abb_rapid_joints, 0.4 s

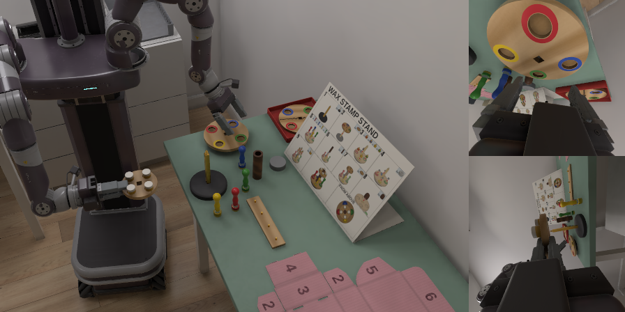R joints -17 88 4 69 -81 -87 109, 449 164 168, -13 99 0, -1 0 -100, 11. L joints 96 23 78 84 146 40 -5, 108 526 77, 31 50 -81, -85 53 0, 94. Torso joints 875. Base. Camera 1444 370 1279, -70 8 -71, 11 99 0
T_ROB_R: MoveAbsJ [-17.3,88.0,3.9,69.1,-80.6,-86.8,108.9], vmax, fine, tool0;
T_ROB_R: g_MoveTo 10.9;
T_ROB_L: MoveAbsJ [95.9,23.4,77.5,83.9,145.5,40.2,-4.8], vmax, fine, tool0;
T_ROB_L: g_MoveTo 94.0;
Set_torso [875.2];
Set_base [0.0,0.0,0.0];

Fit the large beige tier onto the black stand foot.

T_ROB_R: MoveAbsJ [-17.4,87.2,4.1,69.8,-80.6,-86.9,108.8], vmax, fine, tool0;
T_ROB_R: g_MoveTo 0.0;
T_ROB_L: MoveAbsJ [93.7,20.2,83.9,84.8,151.3,44.0,-7.6], vmax, fine, tool0;
Set_torso [871.5];
Set_base [0.1,0.0,0.0];
